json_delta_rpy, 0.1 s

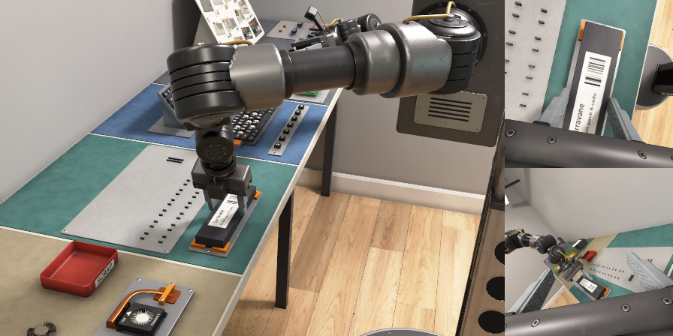R 441 -122 256, 52 85 -7, 77 -51 -39, 110. L 453 208 33, 2 -36 -93, -100 -6 0, 57. Camera 25 1271 745, 29 -83 -48, -94 -34 2

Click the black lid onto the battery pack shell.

{"left": {"position": {"x": -0.1, "y": -0.3, "z": -0.1}, "grip": 0.43}}
